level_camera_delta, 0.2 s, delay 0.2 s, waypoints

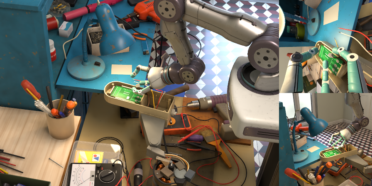R 33 1044 1166, -72 58 38, 44 80 -41, 38, tips 0 -26 123, 22 13 123, -22 13 123. Camera 1103, 3 68 73, 100 -4 0

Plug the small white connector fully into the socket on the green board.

R500502504475515486497t500502500i498499500m502499500
